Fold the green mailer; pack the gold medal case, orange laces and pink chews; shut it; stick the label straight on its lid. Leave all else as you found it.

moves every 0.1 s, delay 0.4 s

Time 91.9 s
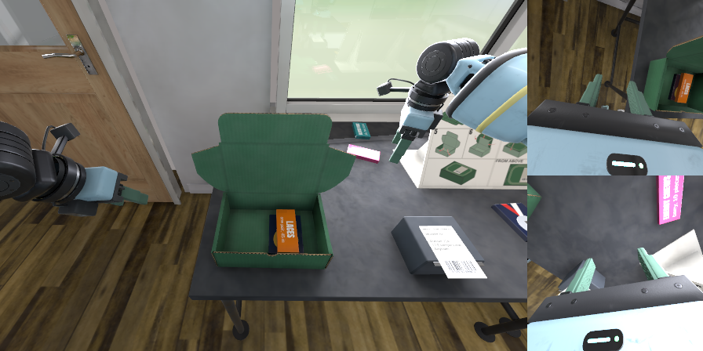C546 R586590356500600500546500589076e609547284 L433590316518589542598484492045e360552249 E500546

B509500502
B510500502
B510500502
B510500502
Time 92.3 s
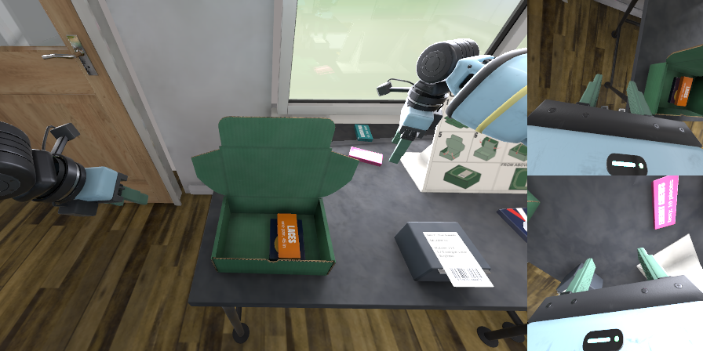C546 R586590356500600500546500589076e609547283 L433590316518589542598484492045e360552249 E500546

B511500502
B511500503
B511500503
B511500502
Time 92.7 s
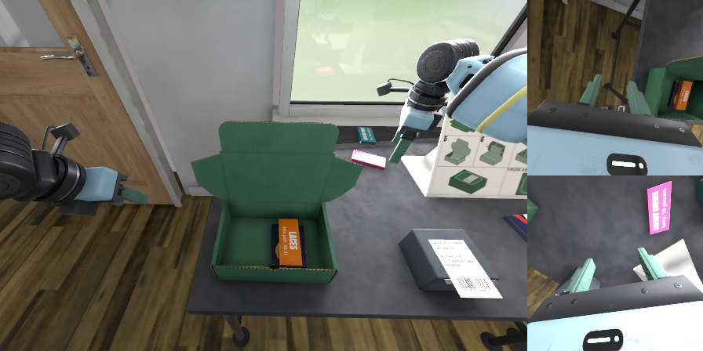C546 R586590356500600500546500589076e609547283 L433590316518589542598484492045e360552248 E500546

B511500502
B510500502
B510499503
B510499503
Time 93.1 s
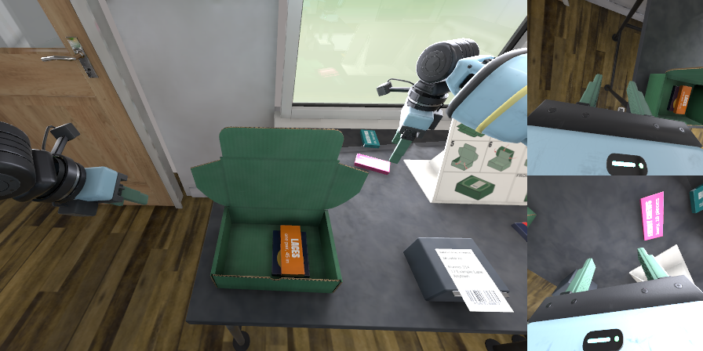C546 R586590356500600500546500589076e609547283 L433590316518589542598484492045e360552248 E500546

B510500502
B510500502
B509500502
B508500502
